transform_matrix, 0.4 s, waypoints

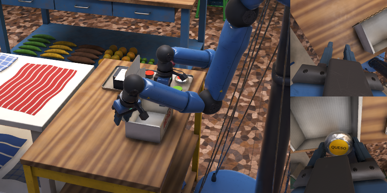R 383 65 123, -1 0 -100, 0 -100 0, 73. L 488 357 191, 32 -27 -91, -64 -77 0, 32. Base. Camera 18 1707 1184, 23 -82 -53, -97 -26 -1
right matrix: 1.000 -0.002 -0.006 0.383 -0.002 -1.000 0.000 0.065 -0.006 0.000 -1.000 0.123; gripper: 0.073
left matrix: 0.695 -0.643 0.322 0.488 -0.582 -0.766 -0.273 0.357 0.423 0.002 -0.906 0.191; gripper: 0.032
base: 0.000 0.000 0.000

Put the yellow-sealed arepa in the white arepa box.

right matrix: 1.000 -0.002 -0.004 0.381 -0.002 -1.000 0.002 0.064 -0.004 -0.002 -1.000 0.124; gripper: 0.071
left matrix: 0.694 -0.643 0.325 0.486 -0.582 -0.766 -0.272 0.355 0.423 0.000 -0.906 0.193
base: 0.030 0.024 -0.040
